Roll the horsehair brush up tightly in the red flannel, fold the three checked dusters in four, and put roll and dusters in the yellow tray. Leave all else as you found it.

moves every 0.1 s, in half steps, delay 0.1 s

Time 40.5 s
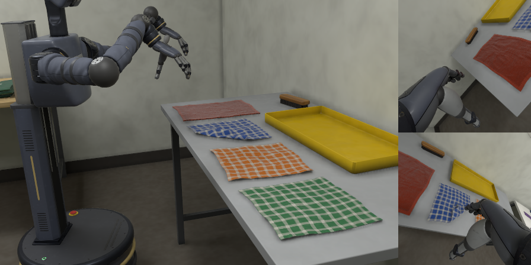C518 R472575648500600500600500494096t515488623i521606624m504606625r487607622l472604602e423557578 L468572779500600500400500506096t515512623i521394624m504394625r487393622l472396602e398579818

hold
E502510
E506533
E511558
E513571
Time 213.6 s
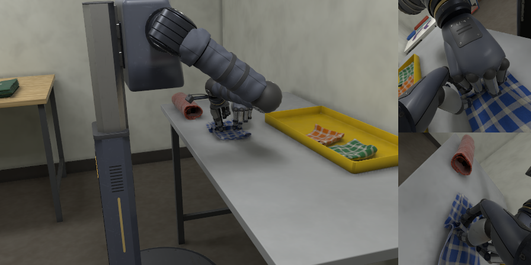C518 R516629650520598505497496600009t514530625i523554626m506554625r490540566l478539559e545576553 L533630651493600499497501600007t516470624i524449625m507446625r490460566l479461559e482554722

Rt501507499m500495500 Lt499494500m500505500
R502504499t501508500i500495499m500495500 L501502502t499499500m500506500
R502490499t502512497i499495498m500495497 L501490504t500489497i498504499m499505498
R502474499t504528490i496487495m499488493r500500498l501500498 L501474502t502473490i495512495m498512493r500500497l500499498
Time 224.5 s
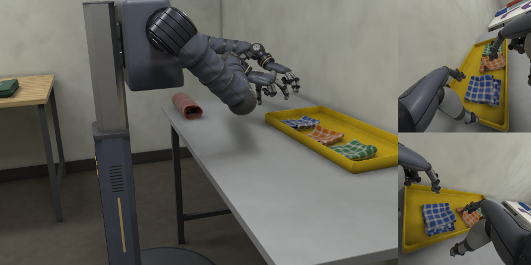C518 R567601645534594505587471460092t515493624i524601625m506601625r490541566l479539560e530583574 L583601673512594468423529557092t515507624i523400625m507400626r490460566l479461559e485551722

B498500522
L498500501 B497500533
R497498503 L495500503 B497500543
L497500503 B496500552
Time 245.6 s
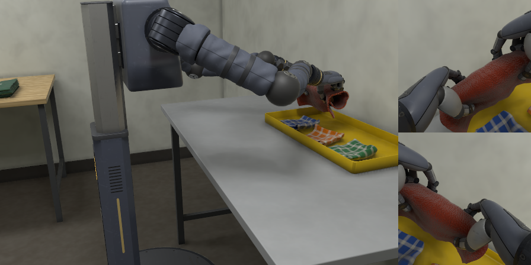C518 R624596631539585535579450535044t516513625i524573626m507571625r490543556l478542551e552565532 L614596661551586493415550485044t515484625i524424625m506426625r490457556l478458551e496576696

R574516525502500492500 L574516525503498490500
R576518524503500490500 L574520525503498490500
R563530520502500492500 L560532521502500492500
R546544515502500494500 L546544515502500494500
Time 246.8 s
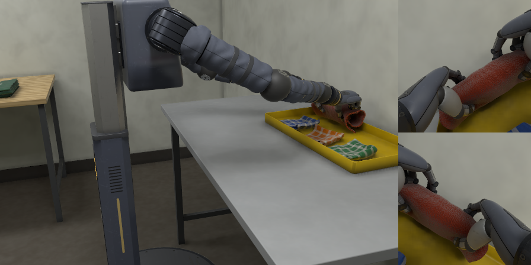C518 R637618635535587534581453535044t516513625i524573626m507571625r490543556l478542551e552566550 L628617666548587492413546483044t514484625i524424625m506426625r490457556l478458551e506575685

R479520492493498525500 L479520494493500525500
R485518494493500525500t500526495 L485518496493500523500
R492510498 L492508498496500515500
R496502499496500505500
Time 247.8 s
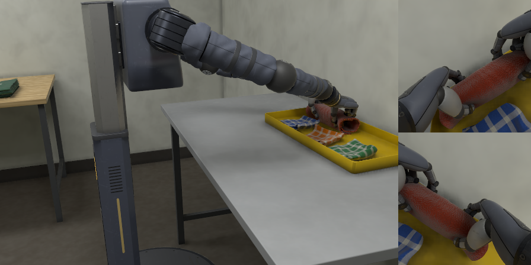C518 R633622634519594529588471538044t516513625i524573626m507571625r490543556l478542551e554561551 L623622665532594487406529481044t515484625i524424625m506426625r490457556l478458551e508571687

Rt499489500i500519500m500521500 Lt500514500i500484500m500482500r500502506l501503506
Rt499485499i500518499m500521499l501498506 Lt500517500i500484500m500482500l501502507
Rt499486499i500513499m500513499r500500502 Lt500515499i500489499r500500502
Rt499495500i500504500m500504500r500500502l500500503 Lt500506499i500497499m500496500r500500502
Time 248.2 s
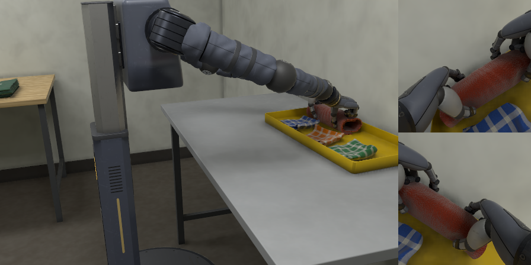C518 R633622634519594528588471538075t515502625i524592625m506592625r490541562l479539557e555561551 L623622665532594488406529481075t515497625i524408626m507408625r490459562l479461558e508571687

Rr500500502l500500502 Lt500501500r500500502
Rt500501500i500498500r500500502 Lt500499500m500501500r500500502l500500501
R500498500r500500502 Lr500500502
R500496500 L500496500
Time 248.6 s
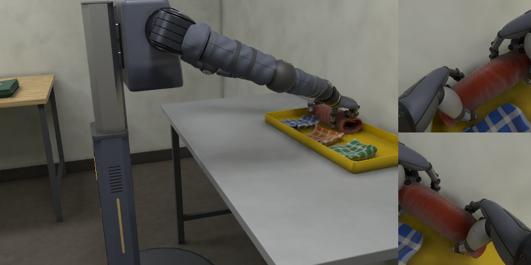C518 R633622634519594528588471538078t515500625i524593626m506594625r490541565l479539560e555560551 L623622665532594487406529481079t515500624i524407625m507406625r490459565l479461560e508571687

R500494500 L500494500r500501502
R498490499 L500492500
R498480499 L500480500
R500466500499500502500 L500464500499500502500r500500499
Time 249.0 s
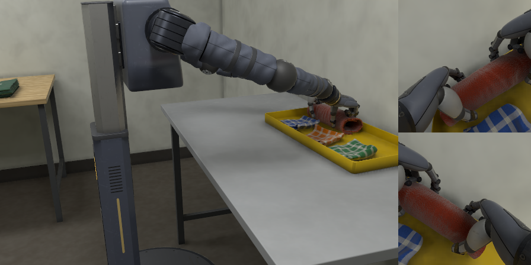C518 R633620634519594528588471538078t515500624i524593625m506593625r490541566l479539560e555560549 L623621665532594487406529481078t515500624i524407625m507406625r490460567l479461560e508570687

R500444500499500504500 L500444500499500504500
R497426497498500506500e519454476 L494428500498500506500
R477428477498500508500 L471426500496500507500
R455438454498500508500 L443436503496500507500
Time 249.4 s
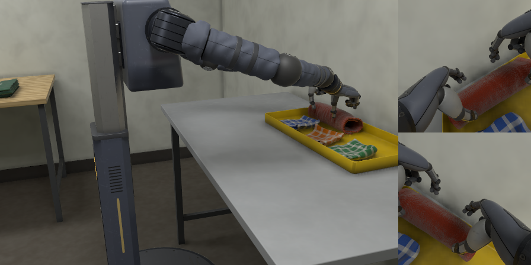C518 R632607633516595528589474538078t515500624i524593625m506593625r490541566l479539560e559552543 L622608665529595486405526481078t515500624i524407625m507406625r490460566l479461560e507566693

R437458436498502508500 L420458502498502508500e451492563
R427474427500502506500 L406476500498502508500
R422486424500500506500e483492399 L401488503498502508500
R424488424498500508500 L403488504498502506500
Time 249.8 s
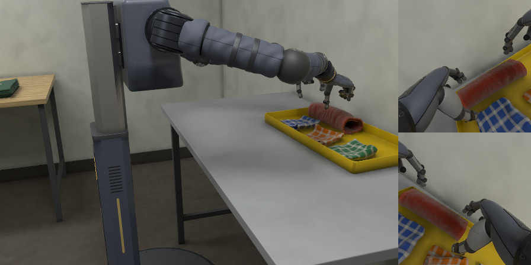C518 R616599617511596527590479537078t515500624i524593625m506593625r490541566l479539560e557549521 L601599665523596484404520481078t515500624i524407625m507406625r490460566l479461560e495565706

R424488424498500508500 L403488504496502505500
R422488424498500508500 L403488504496502507500
R422486424498500508500 L401488503498502508500
R424486424500500508500e460478420 L402488501498502508500e437478540
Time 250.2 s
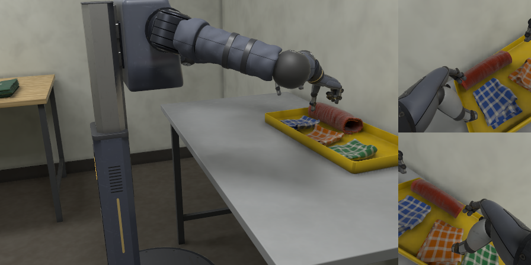C518 R601596602508596525591483537078t515500624i524593625m506593625r490541566l479539560e549547501 L583596666520596483403517482078t515500624i524407625m507406625r490460566l479461560e481564716

R427490429500502508500e457476425 L408488501496500507500e439474539
R434490433498502506500e456476434 L416488503496500505500
R442492442498500506500 L427492502498502506500
R451492453 L439492502498502506500
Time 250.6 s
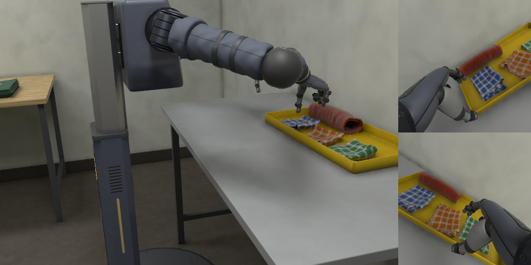C518 R586593587504597525592487536078t515500624i524593625m506593625r490541566l479539560e540542487 L563594667516597481402513482078t515500624i524407625m507406625r490460566l479461560e468559723

R462494464499500504500 L454494501
R474496474499500504500 L466496503
R487498486 L481498501499500502500
hold
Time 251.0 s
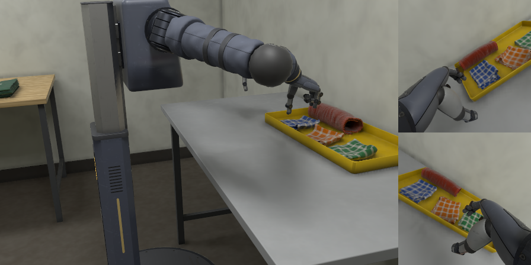C518 R578592580502597524593489536078t515500624i524593625m506593625r490541566l479539560e534540481 L554592667514597480402511483078t515500624i524407625m507406625r490460566l479461560e462556726

R500500500
hold
hold
hold
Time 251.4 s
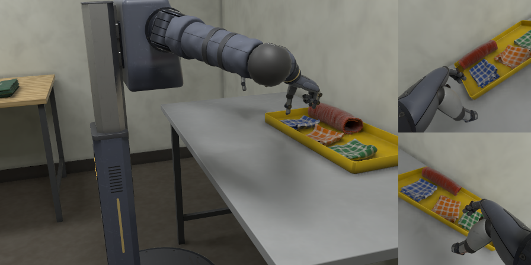C518 R578592580501597524593490536078t515500624i524593625m506593625r490541566l479539560e534540481 L554592667514597480402510483078t515500624i524407625m507406625r490460566l479461560e462556726

hold
L501500498
hold
hold
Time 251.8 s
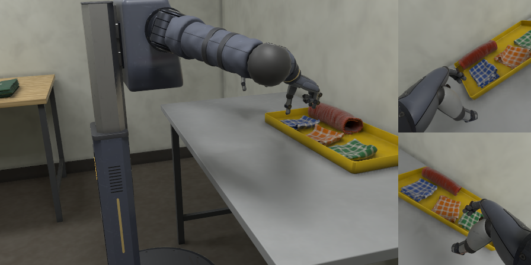C518 R578592580501597524593490536078t515500624i524593625m506593625r490541566l479539560e534540481 L554592667514597480402510483078t515500624i524407625m507406625r490460566l479461560e462556725

hold
hold
hold
hold
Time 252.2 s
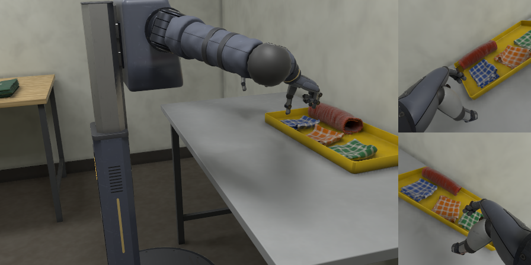C518 R578592580501597524593490536078t515500624i524593625m506593625r490541566l479539560e534540481 L554592666514597480402510483078t515500624i524407625m507406625r490460566l479461560e462556725

hold
hold
hold
hold
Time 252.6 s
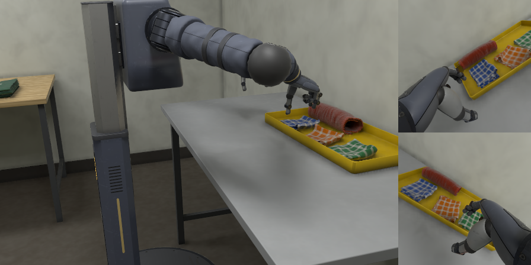C518 R578592580501597524593490536078t515500624i524593625m506593625r490541566l479539560e534540481 L554592666514597480402510483078t515500624i524407625m507406625r490460566l479461560e462556725

done
